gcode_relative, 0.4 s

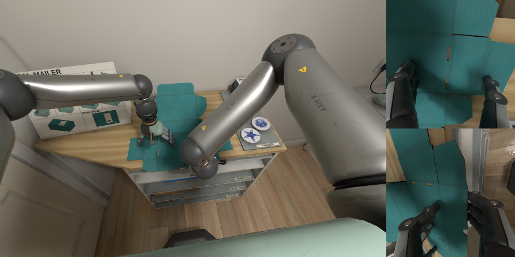R 447 -70 14, 54 0 -84, -84 4 -54, 39, tips 0 -30 145, 23 27 146, 0 27 146, -23 28 146. L 561 100 18, 1 1 -100, 1 100 1, 126, tips 0 76 145, 23 -74 147, 0 -74 147, -23 -74 147. Base. Head -8 50. Camera 130 -10 609, 64 -9 -77, -14 -99 0

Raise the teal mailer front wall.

T1 G91 G1 X19.6 Y-0.7 Z30.8 A1.9 B8.9 C1.1 S39.4
T2 G91 G1 X0.2 Y0.1 Z0.2 A0.2 B0.1 C0.0 S126.1
